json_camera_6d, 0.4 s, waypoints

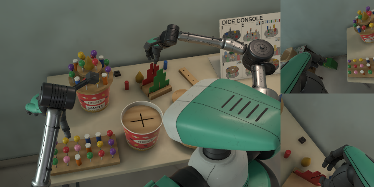R 58 -154 1446, 1 68 73, -51 -63 59, 20, tips 15 29 124, 23 65 126, 6 65 125, -10 40 66, -22 39 60. L -230 74 876, 1 68 73, 66 54 -51, 96, tips 15 12 123, 21 -106 124, 4 -106 125, -13 -107 122, -28 -104 102. Base. Camera 1126, 0 -68 -73
{"right": {"position": [0.058, -0.154, 1.446], "rotation": [-0.860, 0.380, -0.340, -0.510, -0.627, 0.589], "gripper": 0.020, "thumb": [0.015, 0.029, 0.124], "index": [0.023, 0.065, 0.126], "middle": [0.006, 0.065, 0.125], "ring": [-0.010, 0.040, 0.066], "little": [-0.022, 0.039, 0.060]}, "left": {"position": [-0.230, 0.074, 0.876], "rotation": [0.747, -0.490, 0.449, 0.664, 0.545, -0.512], "gripper": 0.096, "thumb": [0.015, 0.012, 0.123], "index": [0.021, -0.106, 0.124], "middle": [0.004, -0.106, 0.125], "ring": [-0.013, -0.107, 0.122], "little": [-0.028, -0.104, 0.102]}, "base": [0.000, 0.000, 0.000]}

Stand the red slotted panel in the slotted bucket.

{"right": {"position": [0.060, -0.134, 1.468], "rotation": [-0.853, 0.381, -0.357, -0.522, -0.638, 0.567], "gripper": 0.022, "thumb": [0.015, 0.028, 0.125], "index": [0.023, 0.066, 0.126], "middle": [0.006, 0.065, 0.126], "ring": [-0.010, 0.040, 0.066], "little": [-0.021, 0.039, 0.060]}, "left": {"position": [-0.230, 0.074, 0.876], "rotation": [0.747, -0.489, 0.449, 0.664, 0.545, -0.512], "gripper": 0.096, "thumb": [0.015, 0.012, 0.123], "index": [0.021, -0.106, 0.124], "middle": [0.004, -0.106, 0.125], "ring": [-0.013, -0.107, 0.122], "little": [-0.028, -0.104, 0.102]}, "base": [0.000, 0.000, 0.000]}
